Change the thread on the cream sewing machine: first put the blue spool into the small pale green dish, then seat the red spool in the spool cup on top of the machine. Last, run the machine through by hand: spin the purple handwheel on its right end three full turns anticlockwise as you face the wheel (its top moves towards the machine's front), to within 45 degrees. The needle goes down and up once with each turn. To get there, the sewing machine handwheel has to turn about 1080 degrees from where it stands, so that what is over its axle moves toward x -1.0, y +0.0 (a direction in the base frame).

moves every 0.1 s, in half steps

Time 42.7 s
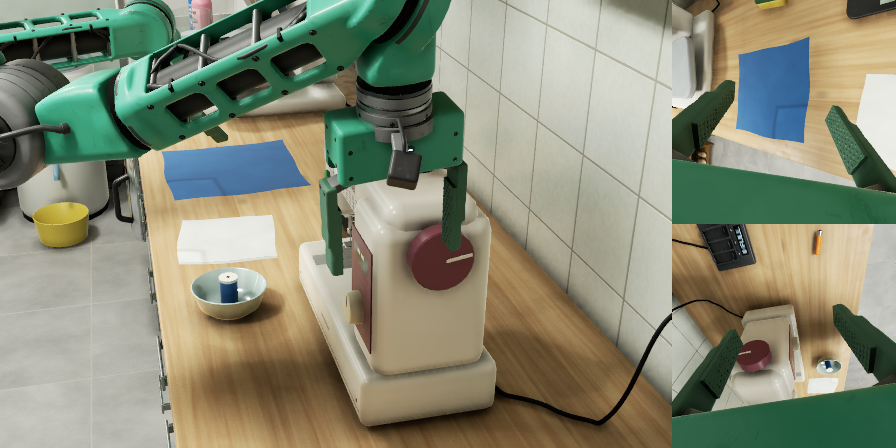C526 R513599440503599514405507471104e425569451 L451626631536571561503564423104e345575548

hold
hold
hold
hold
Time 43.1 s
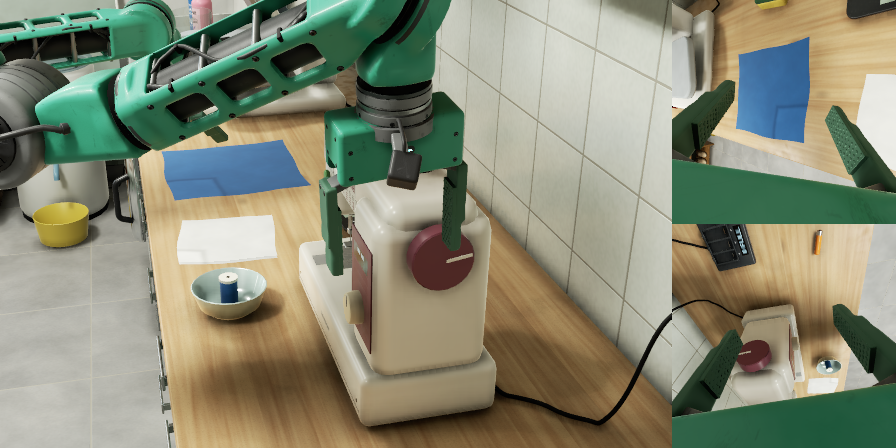C526 R513599440503599514405507471104e425569451 L451626631536571561503564423104e345575548

hold
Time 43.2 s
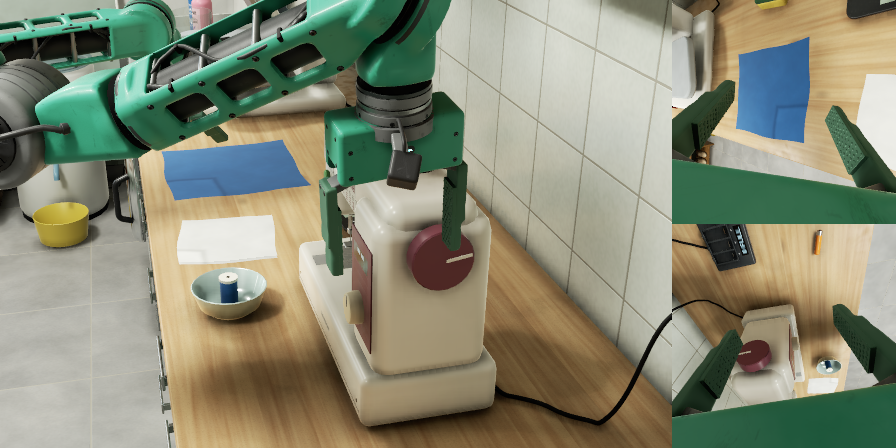C526 R513599440503599514405507471104e425569451 L451626631536571561503564423104e345575548

hold
hold
hold
hold
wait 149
done
